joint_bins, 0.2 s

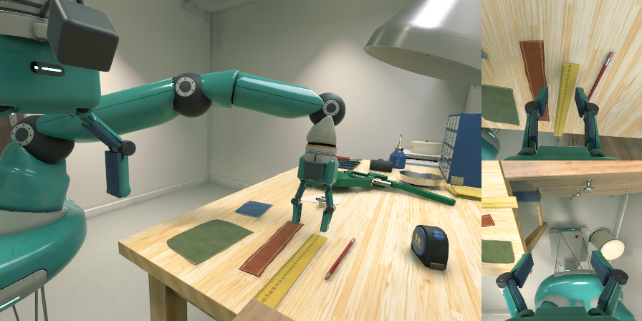R joints -39 47 70 -16 76 44, 480 83 984, 0 0 -100, 0 -100 0, 96. L joints 30 55 37 -10 83 -116, 563 497 850, -1 -15 -99, 100 5 -2, 48. Torso joints 483. Camera 711 20 1068, -56 80 -19, 82 58 3

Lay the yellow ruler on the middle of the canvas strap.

128 128 129 128 128 128 255 129 145 98 130 141 114 127 128
